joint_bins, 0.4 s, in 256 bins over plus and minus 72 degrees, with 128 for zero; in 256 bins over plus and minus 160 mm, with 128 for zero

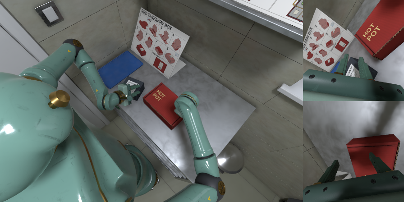R joints 52 22 -58 101 73 -109 5, 508 -73 990, 38 13 -92, -93 2 -38, 86. L joints 76 45 -126 135 23 -113 85, 404 191 985, 88 2 -48, -44 -39 -81, 29. Torso joints 418. Base. Camera 181 -191 1670, 29 35 -89, 72 -70 -4

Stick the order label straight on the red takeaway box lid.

128 128 128 128 128 128 128 199 90 142 121 123 69 112 112 68 128 128 128 128
